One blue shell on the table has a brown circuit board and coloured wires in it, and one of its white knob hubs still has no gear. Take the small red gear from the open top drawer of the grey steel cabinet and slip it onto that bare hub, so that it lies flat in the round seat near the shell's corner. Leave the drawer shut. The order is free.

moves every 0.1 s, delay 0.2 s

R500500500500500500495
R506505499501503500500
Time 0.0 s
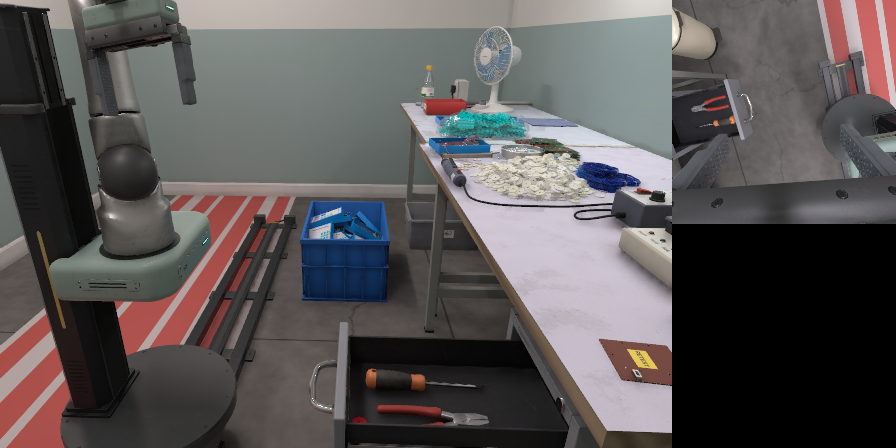C523 R437522403511598481403515520110e383470491

R515514496502507501491
R526525493503512502500
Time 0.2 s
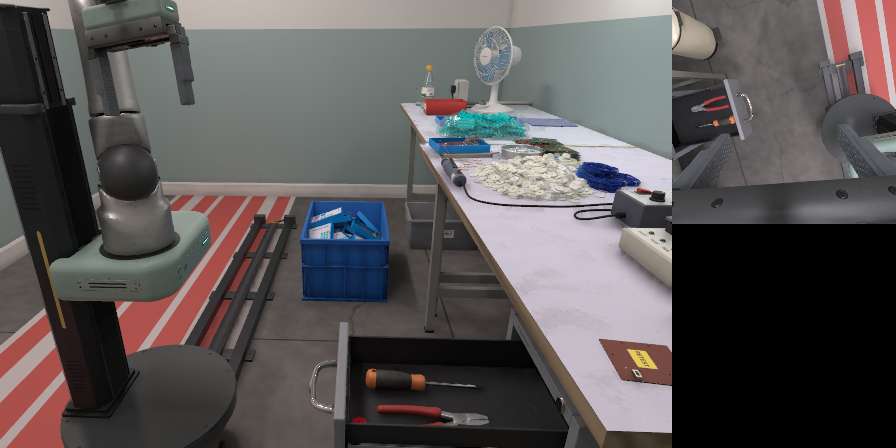C523 R437522403511598481403515521105e383470491

R535534492503517503491
R540540490503520504500
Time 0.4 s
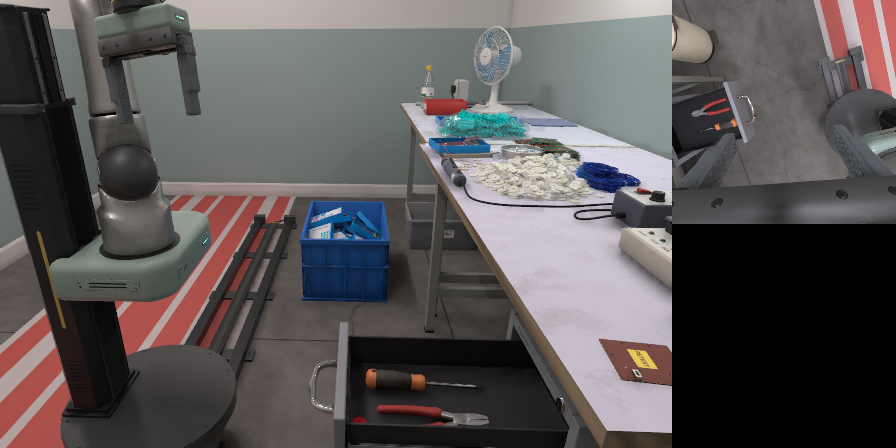C523 R441527402509598483405514528096e384469488

R542542490504521504491
R543542490503521504500
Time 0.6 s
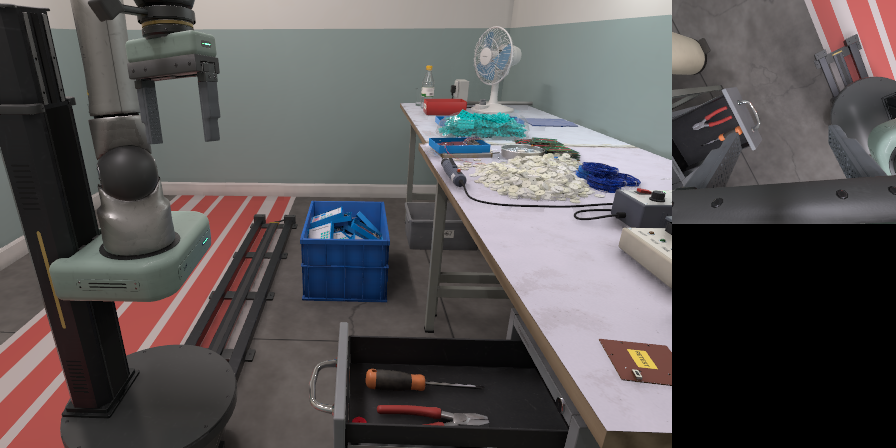C523 R450535400504599484410510541087e389468481

R544541490502521504490
R544541491501522504500
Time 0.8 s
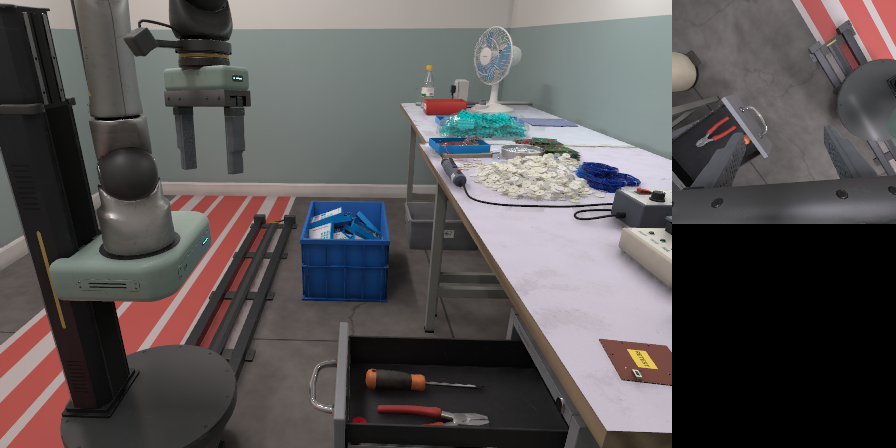C523 R459544397498599487417506556078e396469471

R544542491501522504491
R543542491501521504500
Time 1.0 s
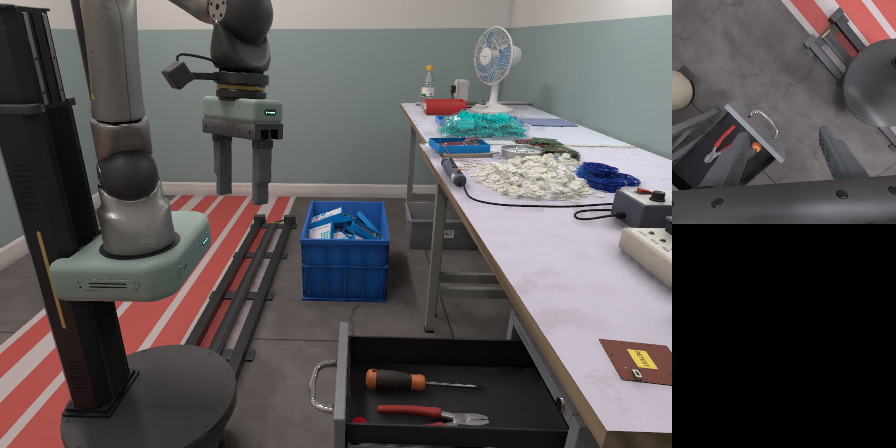C523 R469553395493599489427502569068e405470461

R543541490500521505491
R544541490499521505500
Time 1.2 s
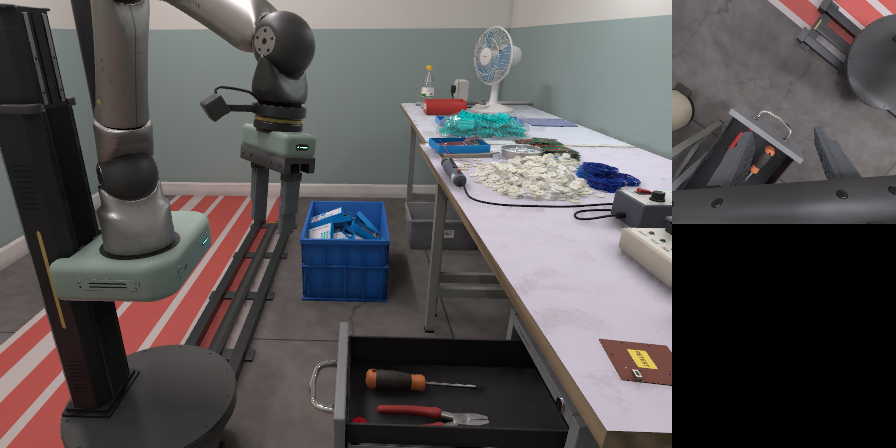C523 R479563393488599492440499580059e414474451

R544541491498521506490
R543541491498521506500
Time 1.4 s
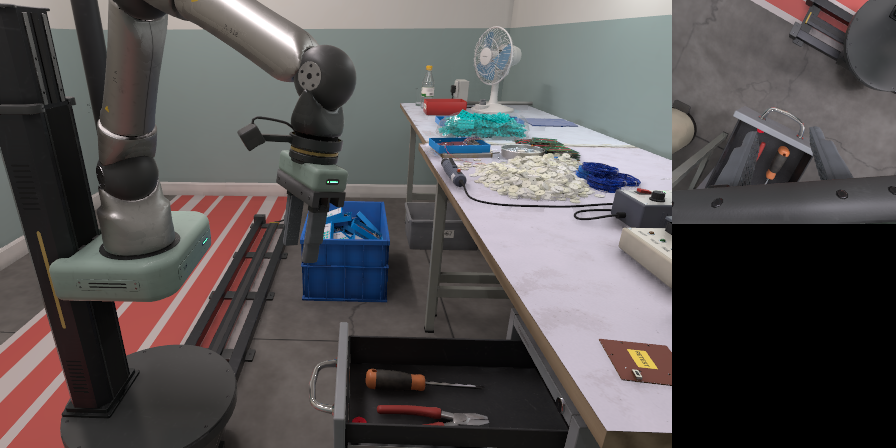C523 R488572391482598494454497589050e425481443

R544541491498520505493
R541541491497519505500
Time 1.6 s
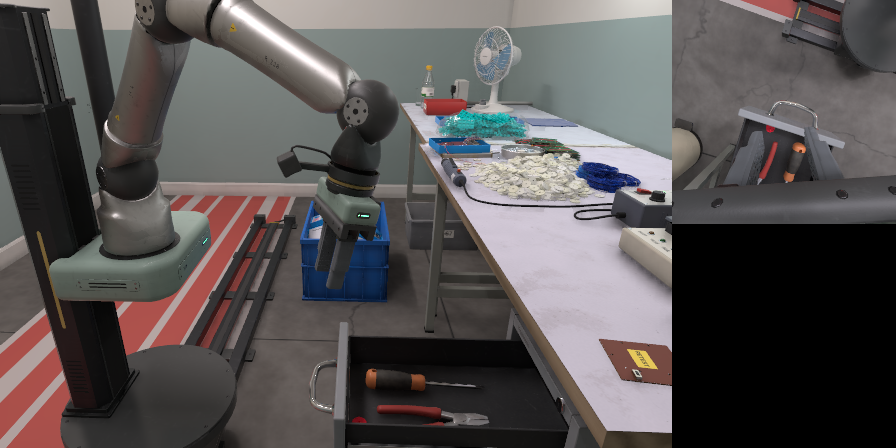C523 R498581389476597496469496595040e437489437

R537542492497518506497
R528542494497514505500
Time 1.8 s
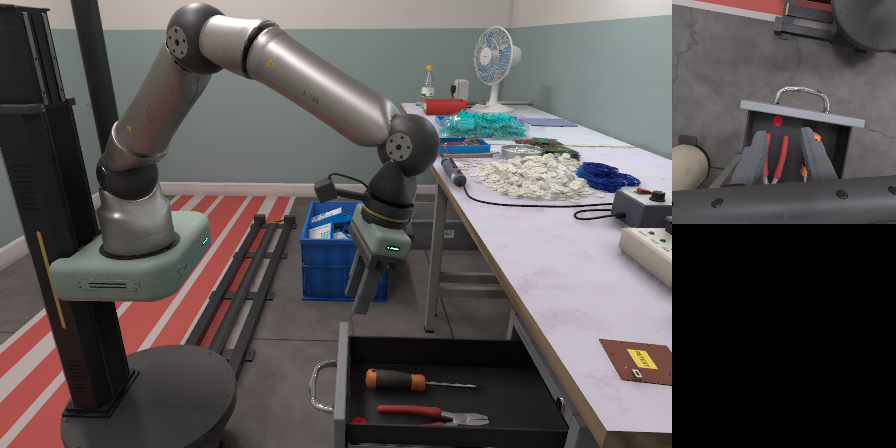C523 R508590387472596499484497599033e449500433

R516543495498509503500
R506537497499505501500
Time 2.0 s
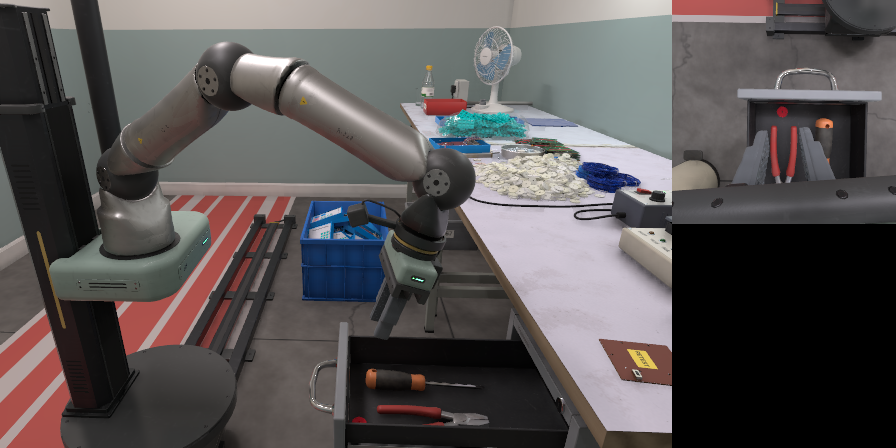C523 R515600386467594501497498600030e459514430

R499530499499502500500
R498518500
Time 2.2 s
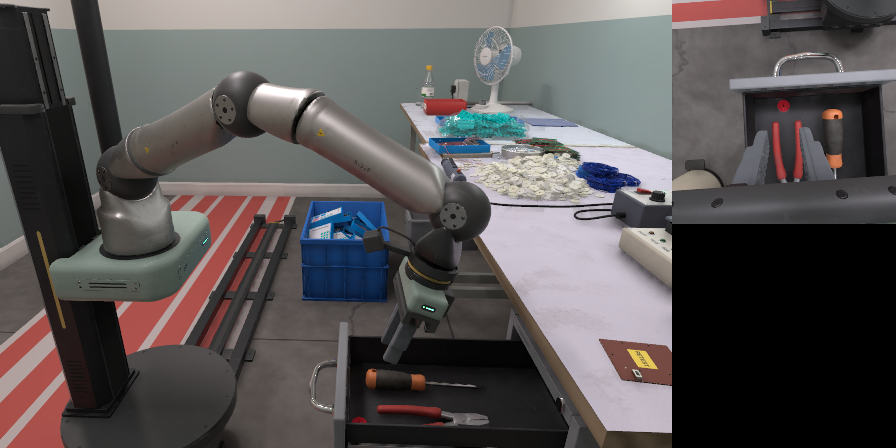C523 R518609385465594502503500600030e464524428

R498507500
hold
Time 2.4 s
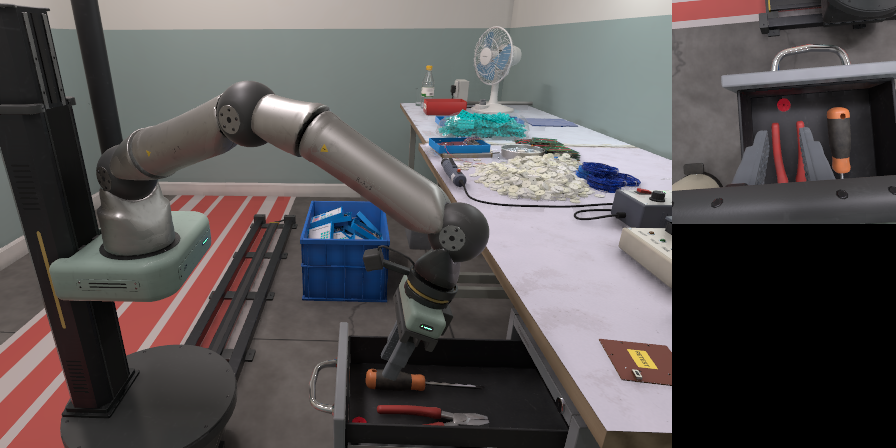C523 R518615385465594501504500600030e466527428

R500499500
hold
